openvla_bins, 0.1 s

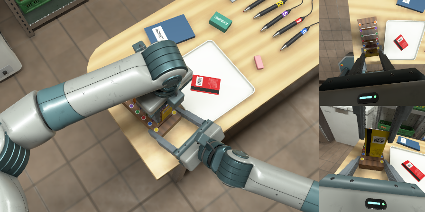R 17 45 956, -60 -38 70, 71 -66 25, 88. L 14 8 860, 2 33 95, 71 -67 22, 53. Camera 936, 0 -35 -94

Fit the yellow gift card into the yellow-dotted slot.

128 128 128 128 128 128 163 128 129 130 128 128 128 94
